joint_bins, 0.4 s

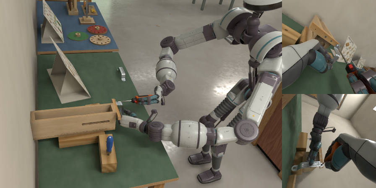R joints 75 29 -86 101 -64 -42 55, 773 117 961, 99 7 -10, -1 88 48, 36, tips 18 29 152, 29 84 155, 6 87 154. L joints 65 39 -54 73 136 -25 -3, 870 129 898, 5 -96 -26, -100 -5 0, 2, tips 22 -45 153, 30 -67 155, 5 -66 154. Torso joints 485. Base. Camera 1193 1219 1888, -29 -75 -60, -96 26 13

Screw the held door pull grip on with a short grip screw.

128 128 128 128 128 128 128 44 128 128 128 128 128 128 128 128 128 128 128 128 128 128 128 128 0 128 128 128 128 128 128 128 128 128 128 128 128 128
